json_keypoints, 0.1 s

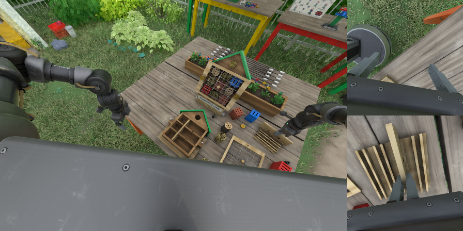R 459 -634 56, 0 0 -100, 74 -68 0, 8. L 390 325 160, 0 0 -100, 100 7 0, 110. Base. Camera 115 8 777, 48 6 -88, 12 -99 0
{"right": {"points": [459.3, -634.1, 175.9, 449.1, -624.6, 55.9, 469.6, -643.5, 55.9]}, "left": {"points": [390.5, 325.6, 280.0, 455.3, 329.4, 159.9, 325.6, 320.7, 160.0]}, "base": [0.0, 0.0, 0.000]}

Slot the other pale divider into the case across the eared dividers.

{"right": {"points": [459.5, -634.2, 197.6, 452.1, -627.5, 77.6, 466.8, -641.0, 77.6]}, "left": {"points": [390.4, 325.7, 280.1, 455.2, 329.5, 160.1, 325.5, 320.8, 160.1]}, "base": [-0.1, 0.0, 0.000]}
